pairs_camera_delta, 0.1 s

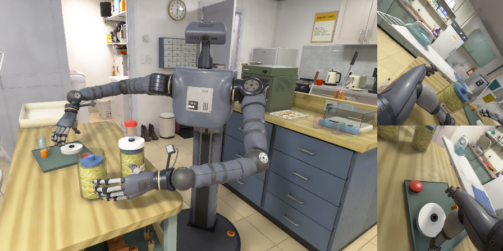R -575 74 1146, -3 95 30, -3 30 -95, 96, tips 13 -35 108, 20 129 107, 4 125 111, -13 127 107, -32 119 91. L -238 155 745, -83 -11 54, 55 -24 80, 96, tips 15 22 118, 21 -116 119, 4 -116 119, -13 -117 116, -28 -114 95. Base. Camera 502, 4 -95 -31

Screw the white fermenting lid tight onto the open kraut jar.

R: position x=+0 y=+1 z=+0 thumb thumb_x=+1 thumb_y=+2 thumb_z=+2 index index_x=+1 index_y=-4 index_z=+3 middle middle_x=+0 middle_y=+0 middle_z=+1 ring ring_x=+0 ring_y=-2 ring_z=+2 little little_x=+3 little_y=-1 little_z=+1 | L: position x=+0 y=+0 z=+0 thumb thumb_x=+0 thumb_y=+0 thumb_z=+0 index index_x=+0 index_y=+0 index_z=-1 middle middle_x=+0 middle_y=+0 middle_z=+0 ring ring_x=+0 ring_y=-1 ring_z=-1 little little_x=+0 little_y=+0 little_z=+0
